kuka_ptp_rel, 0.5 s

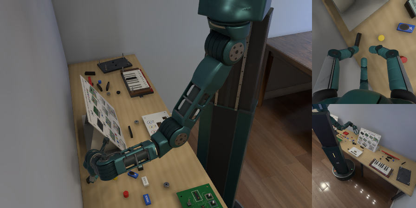R joints 33 29 60 -66 -84 -104, 375 -387 96, -31 -34 -89, 25 87 -43, 31, tips 0 -24 153, 20 12 152, -21 12 153. Torso joints 756. Base. Camera 917 199 954, -71 -40 -58, -47 88 -3

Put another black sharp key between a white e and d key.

PTP_REL {A1 -0.14, A2 -0.30, A3 -5.66, A4 -5.31, A5 6.72, A6 2.77}
GRIP(30.7)
